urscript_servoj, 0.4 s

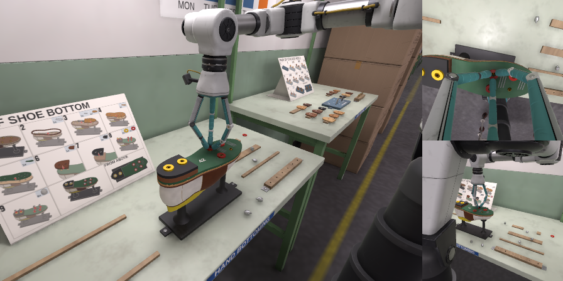R joints 84 24 -93 93 -96 84 14, 483 8 194, 0 0 -100, -57 -82 0, 11, tips 0 -10 198, 12 7 199, -10 6 198. Torso joints 455. Base. Camera 242 495 482, 39 -80 -45, -89 -46 5
servoj([1.4710, 0.4230, -1.6318, 1.6153, -1.6749, 1.4729, 0.2376])
rq_move(239)
set_thumb([0.000, -0.010, 0.198])
set_index([0.012, 0.007, 0.199])
set_middle([-0.010, 0.006, 0.198])
set_torso([0.455])
set_base([0.000, 0.000, 0.0000])

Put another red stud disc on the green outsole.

servoj([1.4618, 0.4200, -1.6367, 1.6088, -1.6835, 1.4645, 0.2354])
rq_move(255)
set_thumb([0.000, -0.007, 0.197])
set_index([0.007, 0.004, 0.197])
set_middle([-0.005, 0.003, 0.197])
set_base([0.000, 0.000, -0.0002])
